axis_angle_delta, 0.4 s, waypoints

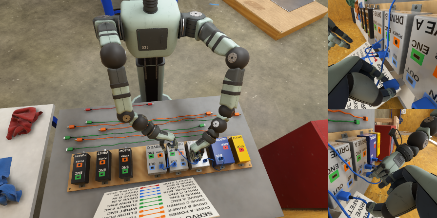R 615 38 996, 66 19 -73, -11 98 15, 21, tips 13 16 104, 13 62 105, 5 36 62, -8 34 56. L 659 160 942, 67 0 -74, 1 100 0, 6, tips 14 -26 104, 13 -52 105, 5 -38 52, -9 -36 47. Base. Camera 830 -54 1778, -48 10 -87, 12 99 4

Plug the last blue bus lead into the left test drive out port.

right position: -0.1 -0.1 -0.1; rotation: -0.72 -0.48 -0.50 0.2; gripper: 2.0; thumb: 0.0 0.0 0.0; index: 0.0 0.0 0.0; middle: 0.0 -0.1 0.0; ring: 0.0 0.0 0.0
left position: -0.1 0.2 -0.5; rotation: -0.13 0.69 0.71 0.1; gripper: 0.0; thumb: 0.1 -0.9 -0.2; index: 0.1 0.9 -0.2; middle: 0.0 0.0 0.0; ring: 0.0 0.0 0.0
base: 0.0 0.0 0.0
